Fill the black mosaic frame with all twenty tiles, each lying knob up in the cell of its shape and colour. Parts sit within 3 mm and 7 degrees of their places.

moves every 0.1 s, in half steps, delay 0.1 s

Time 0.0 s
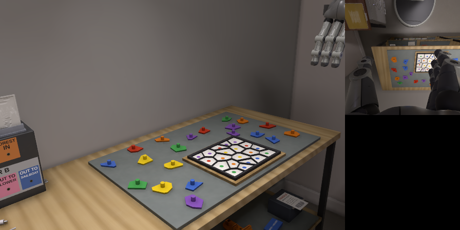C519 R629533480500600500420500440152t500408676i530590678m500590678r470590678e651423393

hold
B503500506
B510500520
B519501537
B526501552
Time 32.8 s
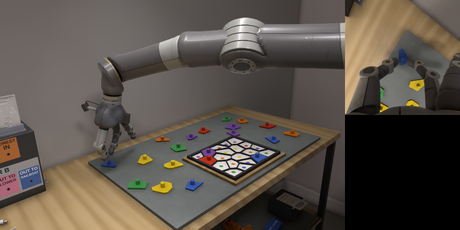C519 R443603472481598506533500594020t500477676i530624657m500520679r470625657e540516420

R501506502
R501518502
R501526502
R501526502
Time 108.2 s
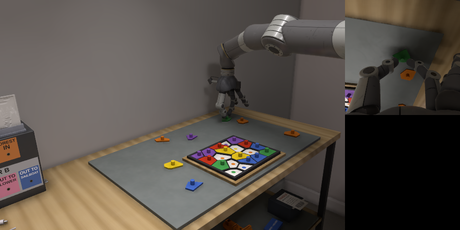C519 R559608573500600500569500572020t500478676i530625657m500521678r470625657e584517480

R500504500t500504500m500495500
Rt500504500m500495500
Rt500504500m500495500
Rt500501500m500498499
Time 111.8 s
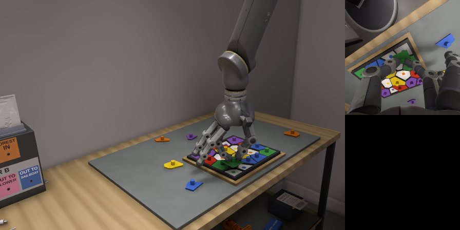C519 R543601451500600501402500482009t500482676i530610668m500515678r470611668e576445417

R498522491
R499510498498500501500
hold
R501498502
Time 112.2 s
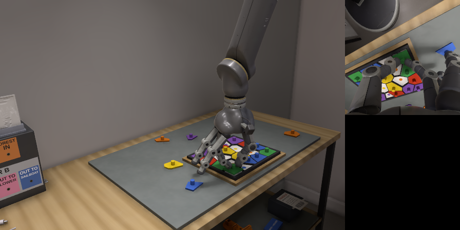C519 R543604450500600500402500480009t500482676i530610668m500515678r470611668e574447418

R500498500500500500500
R500500500
hold
R501504502500498500500
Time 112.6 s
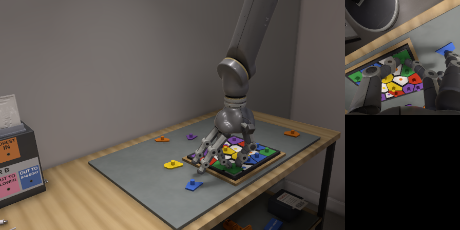C519 R543604450500600500402500480009t500482676i530610668m500515678r470611668e574447419

R501508502
R500510500500498500500
R500510500
hold
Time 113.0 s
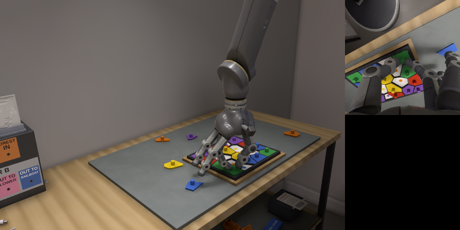C519 R543606450500600500402500479009t500483676i530610668m500515678r470611668e573448420

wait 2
R500502500t500503499m500497499
Rt500501500m500499500
R500502500t500499500m500501500
Rt500497500m500502500
Rt500496500m500503500
R500498500t500495500m500504500
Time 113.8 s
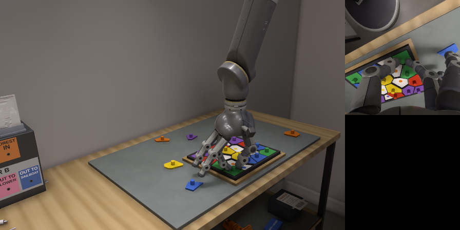C519 R543607450500600500402500479012t500481676i530610668m500517678r470611668e573448420

R499486498t500495501
R492474496t500496500i500502499r500502499
R474470490500498500500t500499500i500508495r500507495
R451474481500494500500i500510492r500510492
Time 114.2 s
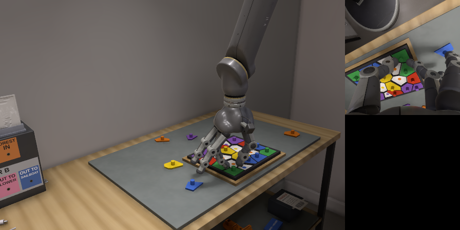C519 R540602449500600500402500478020t500477676i530614666m500520678r470613666e575446417

R425482471500492500500i500509493r500509492
R407490465500490500500i500506494r500507494
R405500461500490500500i500504496
R411510464500492500500i500503498r500503498
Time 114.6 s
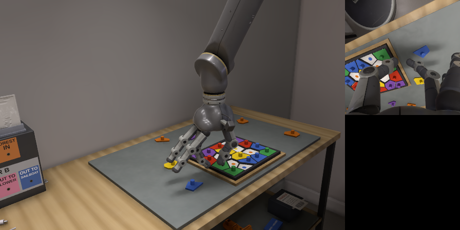C519 R521600441500600500404500471020t500477676i530622659m500520678r470623658e569450410

R435518473500494500500e463534476
R455520482500496500500
R478512492
hold
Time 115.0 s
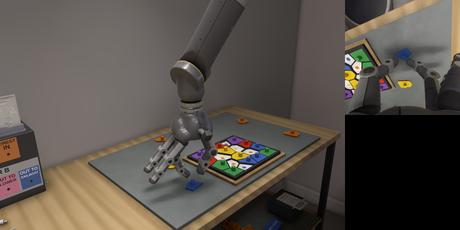C519 R511603437501600500405501468020t500477676i530625657m500520678r470625657e563455406

hold
hold
R500514500
R500526500
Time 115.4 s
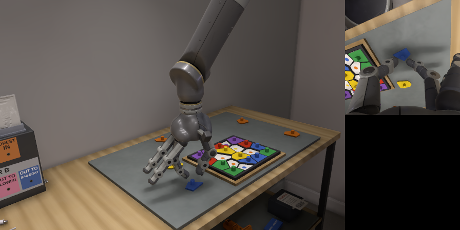C519 R511604437500600500405500468020t500477676i530625657m500520678r470625657e562456407

R498528501
R498522501t500505500m500495500
R500514500m500494500
R502506499t500505500m500494500
